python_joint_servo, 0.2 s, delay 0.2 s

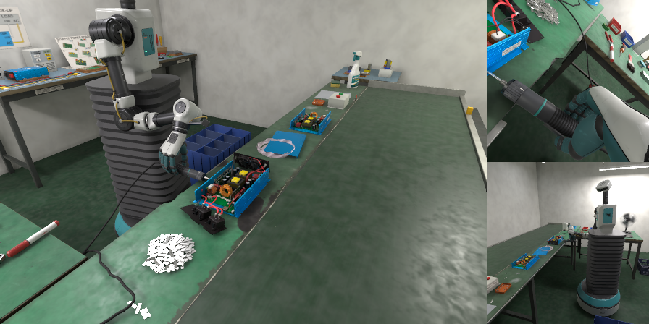R joints 8 8 99 -27 -109 93, 371 -368 21, 1 7 -100, -21 -98 -7, 33, tips 15 19 124, 21 67 126, 4 67 126, -12 67 122, -28 64 109. Torso joints 330. Base. Camera 864 -1184 556, -25 84 -48, 96 28 0
arm.servo_j([0.134, 0.133, 1.733, -0.463, -1.904, 1.628])
arm.gripper.move(0.033)
arm.move_thumb(0.015, 0.019, 0.124)
arm.move_index(0.021, 0.067, 0.126)
arm.move_middle(0.004, 0.067, 0.126)
arm.move_ring(-0.012, 0.067, 0.122)
arm.move_little(-0.028, 0.064, 0.109)
torso.move(0.330)
base.move(0.000, 0.000, 0.000)

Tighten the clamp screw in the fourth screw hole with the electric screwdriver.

arm.servo_j([0.135, 0.133, 1.736, -0.464, -1.908, 1.627])
arm.gripper.move(0.018)
arm.move_thumb(0.014, 0.049, 0.116)
arm.move_index(0.020, 0.051, 0.121)
arm.move_middle(0.005, 0.060, 0.123)
arm.move_ring(-0.012, 0.062, 0.120)
arm.move_little(-0.027, 0.061, 0.108)
